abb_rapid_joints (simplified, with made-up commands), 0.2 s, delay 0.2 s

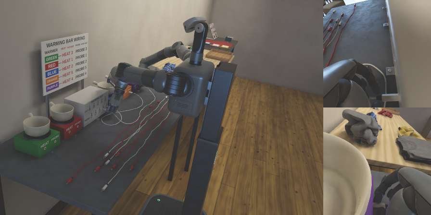R joints 78 74 -118 61 -103 53 -45, 569 -606 29, 35 -7 -93, -34 -94 -5, 0, tips 12 38 106, 25 55 109, 6 45 63, -14 43 57. L joints 90 8 -102 52 -92 88 3, 552 -45 34, 38 -8 -92, 36 -91 23, 3, tips 17 -32 107, 25 -61 109, 6 -44 75, -13 -40 67. Torso joints 699. Base. Camera -211 1377 827, 26 -87 -41, -93 -33 13
T_ROB_R: MoveAbsJ [77.8,74.0,-117.9,60.7,-103.0,53.2,-44.6], v10, fine, tool0;
T_ROB_R: g_MoveTo 0.0;
T_ROB_R: Set_thumb [11.8,38.1,105.6];
T_ROB_R: Set_index [24.7,55.2,109.3];
T_ROB_R: Set_middle [5.6,44.7,63.0];
T_ROB_R: Set_ring [-13.6,43.2,56.7];
T_ROB_L: MoveAbsJ [90.0,7.7,-102.4,52.3,-92.1,88.0,2.6], v10, fine, tool0;
T_ROB_L: g_MoveTo 3.2;
T_ROB_L: Set_thumb [17.2,-32.4,107.5];
T_ROB_L: Set_index [25.2,-60.8,109.3];
T_ROB_L: Set_middle [5.6,-43.5,74.6];
T_ROB_L: Set_ring [-13.1,-40.3,66.7];
Set_torso [698.7];
Set_base [0.0,0.0,0.0];

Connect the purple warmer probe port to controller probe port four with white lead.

T_ROB_R: MoveAbsJ [77.4,72.3,-117.2,58.5,-102.1,52.8,-46.0], v50, fine, tool0;
T_ROB_R: Set_thumb [21.2,58.7,92.7];
T_ROB_R: Set_index [22.6,32.7,91.2];
T_ROB_R: Set_middle [5.6,44.7,62.9];
T_ROB_R: Set_ring [-13.6,43.2,56.8];
T_ROB_L: MoveAbsJ [92.0,11.8,-103.7,66.6,-95.0,85.6,11.2], v300, fine, tool0;
T_ROB_L: g_MoveTo 8.2;
T_ROB_L: Set_thumb [17.2,-28.4,107.5];
T_ROB_L: Set_index [25.2,-63.8,109.3];
T_ROB_L: Set_middle [5.6,-43.6,74.7];
T_ROB_L: Set_ring [-13.1,-40.3,66.8];
Set_base [0.1,0.0,0.0];
